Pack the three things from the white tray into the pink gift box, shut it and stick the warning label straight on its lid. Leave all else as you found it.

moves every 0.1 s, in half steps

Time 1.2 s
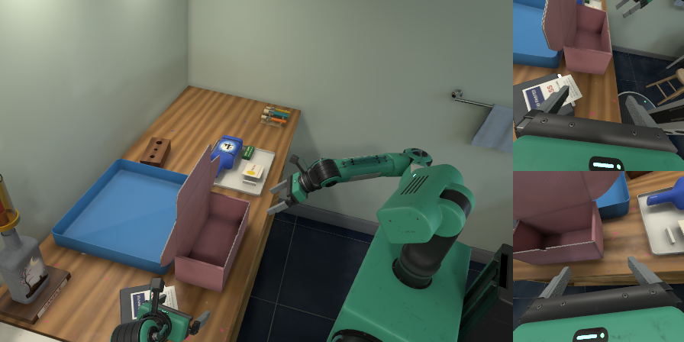C538 R536719489427568502513511599110e663689521 L480714383532560573593492465110e494731272

R503498499 L501498498
B499497502
B497488507
L504498501 B495477515
R505500504 B493466522
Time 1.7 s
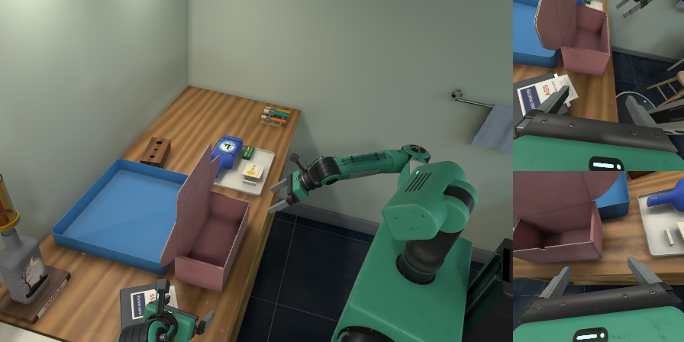C538 R537719492427568500510511599110e663689526 L484714384530560574594492468110e499731273

B491456527
B489449532
B489443537
B488439539
B488437540
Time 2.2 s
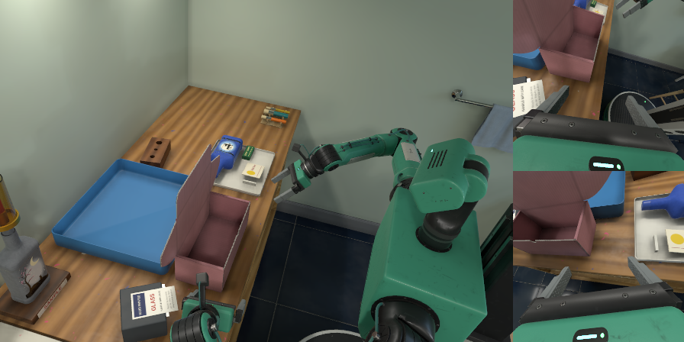C538 R541719506428568490496511599110e661689554 L502714392520560578598492481110e531731283

B488438540
B488441538
B489445535
B490453530
B492461524
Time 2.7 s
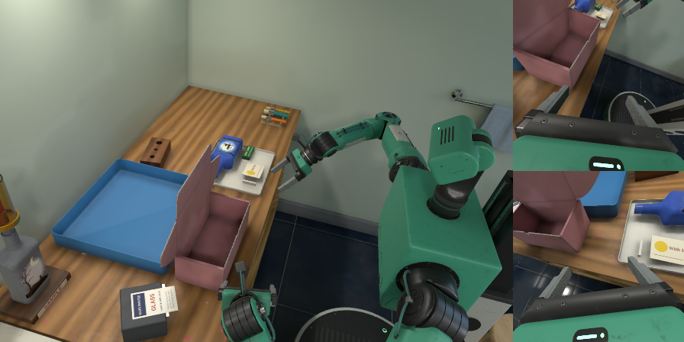C538 R542719519430568480483512598110e654689584 L520714401509560579600492494110e564731297

B494471518
B496482512
hold
hold
hold
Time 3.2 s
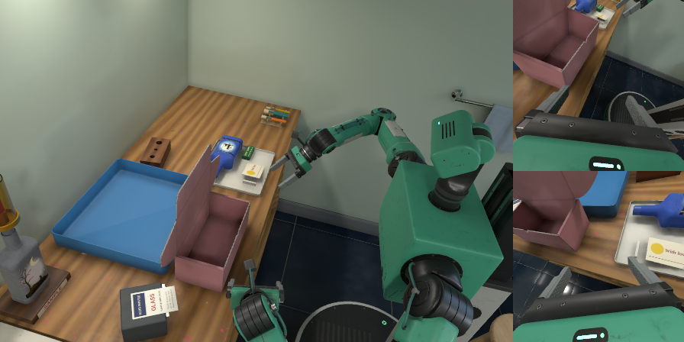C538 R542719522430568478480511597110e652689592 L523714403507560580600492497110e572731302

hold
hold
hold
hold
R500496500
R487486508499502508500
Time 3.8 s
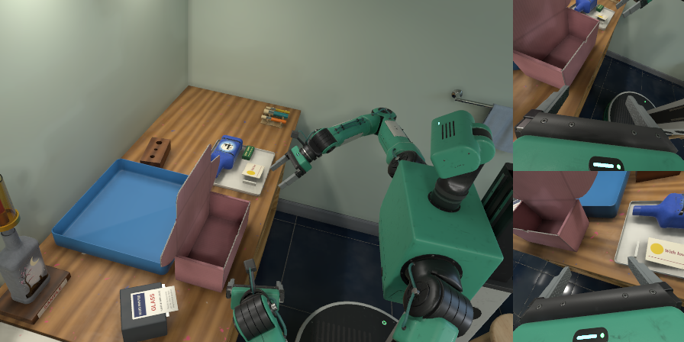C538 R542718522430567478480511597110e652689592 L523714403507560580600492497110e572731302

R470472519497504516500
R450450534495506528500
R431428548493508538500
R422410560493508546500
R424398567495506551500
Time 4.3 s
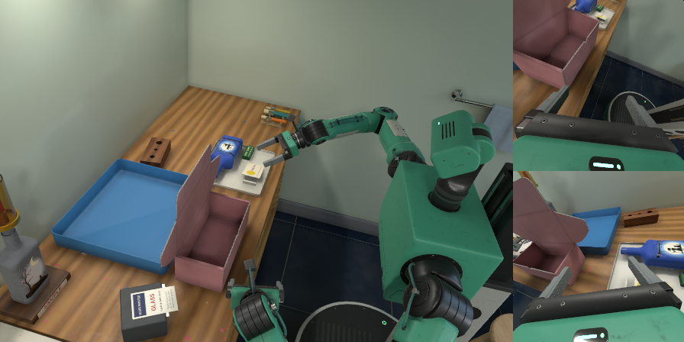C538 R526704533413544480483511598110e653688592 L523714403507560580600492497110e572731302

R432390570496502554500
R441390568500496555500
R457406557503494547500
R472428543507492536500
R479438535509490530500
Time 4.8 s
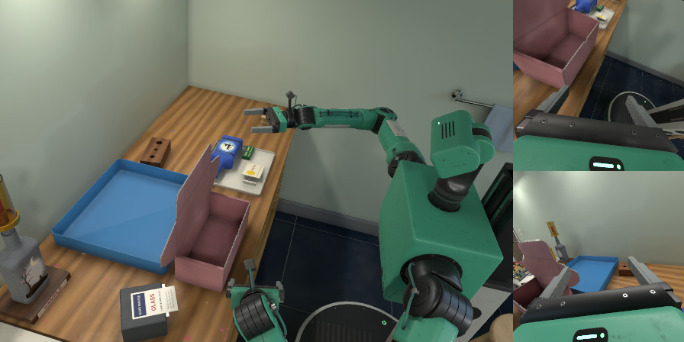C538 R511676550403501475475499597110e652688592 L523714403507560580600492497110e572731302

R481442530507490530500
R486460516506492521500
R490482505505494510500
R496490505506494506500
R502494507505496504500
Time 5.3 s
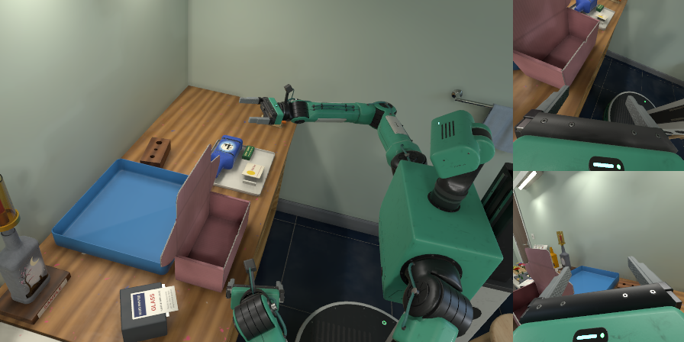C538 R508669555406489468469490595110e650682593 L523714403507560580600492497110e572731302

R501494509505496504500
R498496506505496504500
R498496506505494504500
R499496504505494504500
R499494504505494504500
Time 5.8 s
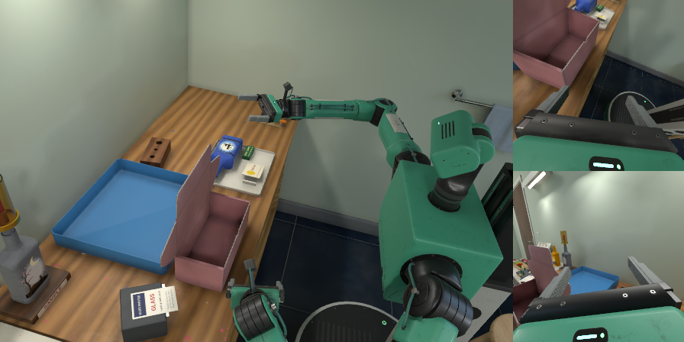C538 R507669557408487463465485592110e649679593 L523714403507560580600492497110e572731302

R497494503505496504500
R497494503505496504500
R499494504505494504500
R499494504505494504500e491490501 Le499502502
R499494504505496504500
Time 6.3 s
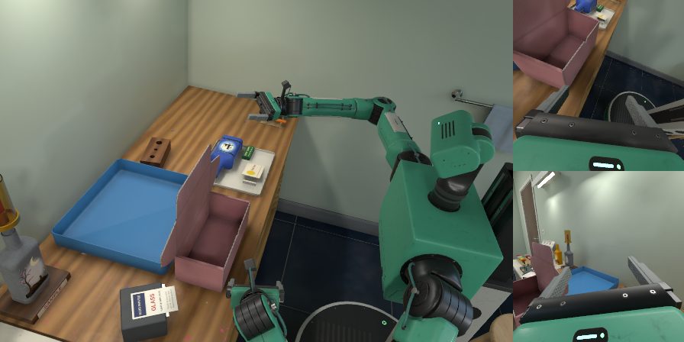C538 R506668558410486458461479590110e648678593 L523714403507560580600492497110e572731302

R498494506505496504500
R498494506507494504500
R498494506504494506500
R499494504504496506500
R499494504505496504500
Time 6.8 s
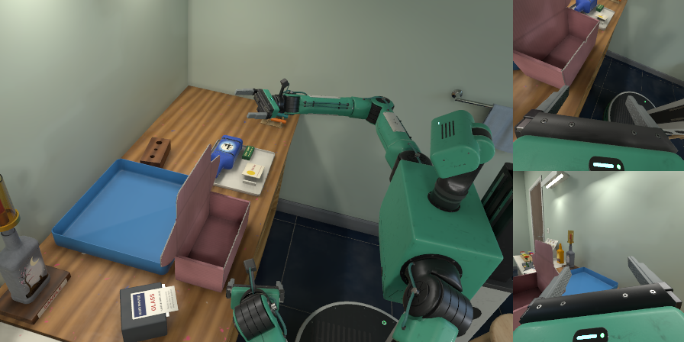C538 R505667560413484454459473587110e646677593 L523714403507560580600492497110e572731302

R499494504505494504500
R499494504505494504500
R498494506505494504500
R494504506509492503500
R478548516532476494500
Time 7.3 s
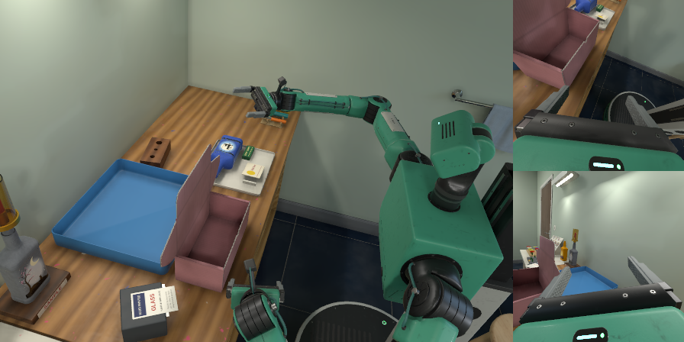C538 R504668562418486445452464580110e642677593 L523714403507560580600492497110e572731302

R462596525551462481500
R456628529556460466500
R461640527553466455500
R470642532556472441500e379466465
R476638538559478432500e367460450
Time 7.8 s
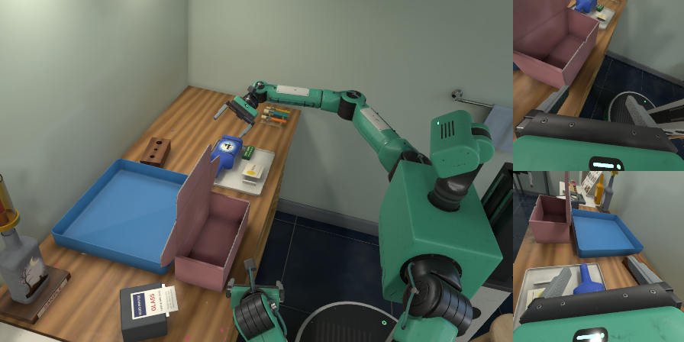C538 R494705572449549429414464536110e614672588 L523714403507560580600492497110e572731302

R486610540558486429500e366458440
R497578539553492431500e374462429
R504540531542498447500
R506516519529500465500
R506504508516500484500
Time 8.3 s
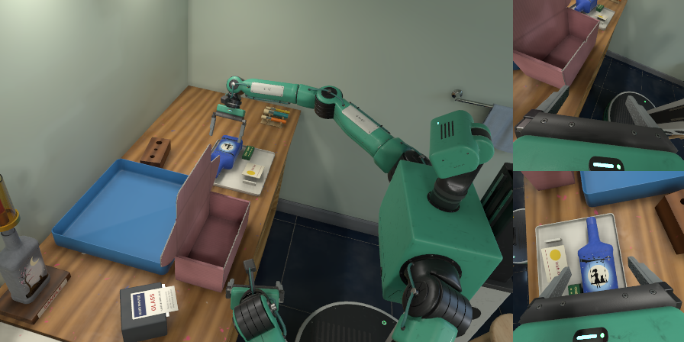C538 R493720580488588453403499524110e587663573 L523714403507560580600492497110e572731302

hold
hold
R503498499500500500500
hold
R501500498
R505514498
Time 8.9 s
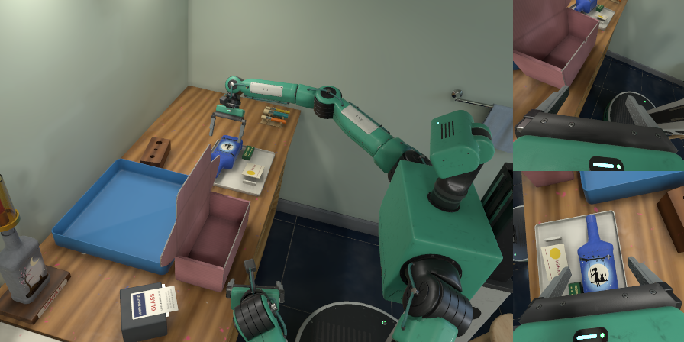C538 R493720580488588454403500524110e586663572 L523714403507560580600492497110e572731302

R510532497500502500500
R511550499
R511562499
R507564498
R504558499
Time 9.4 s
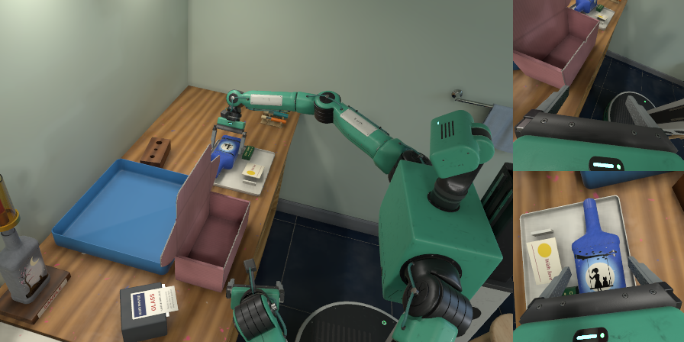C538 R495736580488588454403500525110e588669574 L523714403507560580600492497110e572731302

R503544499
R503530499
R503514499
hold
hold
hold
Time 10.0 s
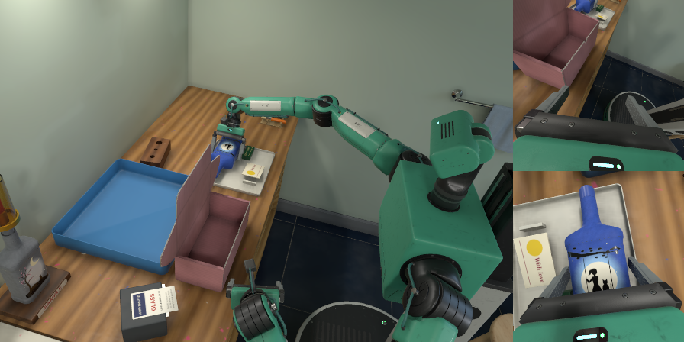C538 R495742580488588455403500525110e587673574 L523714403507560580600492497110e572731302

hold
R503496497
R503494497
hold
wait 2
R503498499500500500468
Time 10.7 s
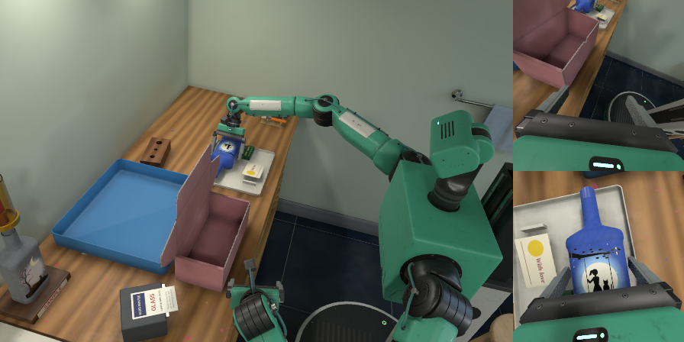C538 R495742580488588455403500525110e587672574 L523714403507560580600492497110e572731302

hold
hold
hold
R503488499
R503470499
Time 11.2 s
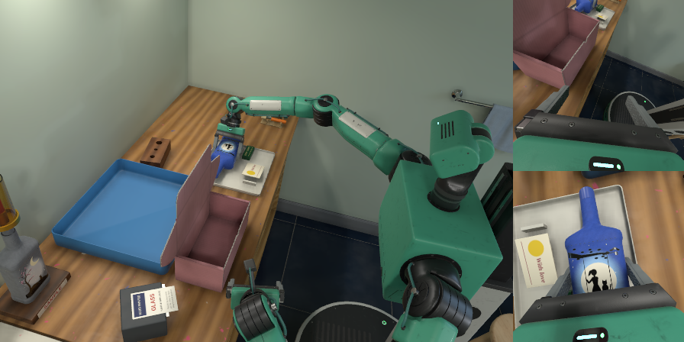C538 R495742580488588455403500525093e588672574 L523714403507560580600492497110e572731302

R508446496e504470501
R519422487
R535412472
R556422454
R571434440
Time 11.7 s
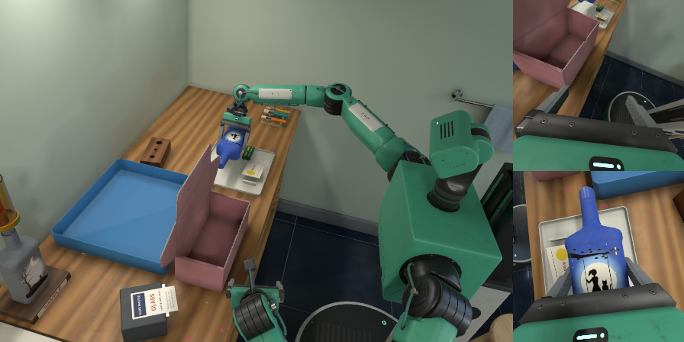C538 R503724574488589455403500525093e599661580 L523714403507560580600492497110e572731302

R572440432
R565446421e562476521
R551454407e541474510
R531462397
R512472390
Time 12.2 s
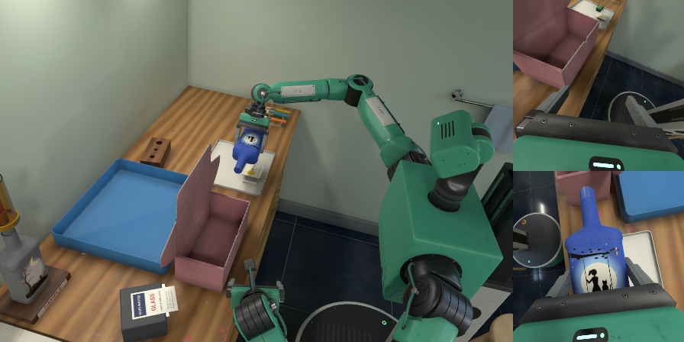C538 R517712551488588455403500525093e615654586 L523714403507560580600492497110e572731302

R496482389
R486488387e455476476
R482490386e448474472
R480490385e442472465
R479492387e437476462
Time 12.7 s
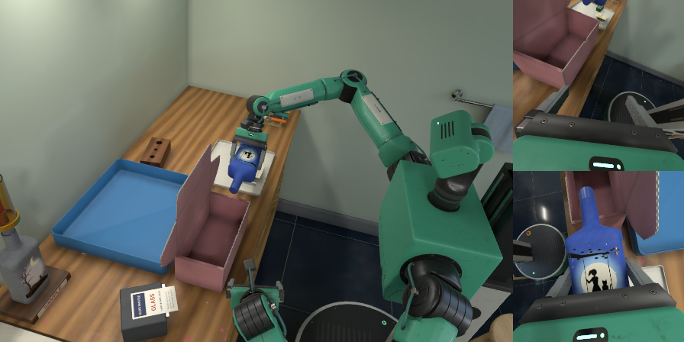C538 R513709520488588455403500525093e604647579 L523714403507560580600492497110e572731302

R481492390e436478457
R479492389e434478452
R475494388e431482447
R472496389e430484440
R469496392e428486433
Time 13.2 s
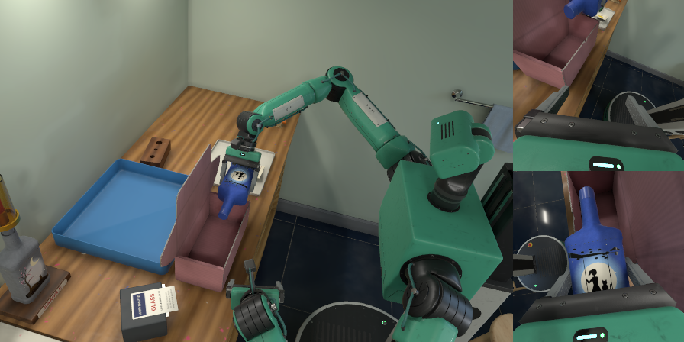C538 R506709493489589455403500525093e587641566 L523714403507560580600492497110e572731302

R468496396e430490432
R469498400e435494431
R472500416e445500437
R480498440e461502453
R487496464e476504471
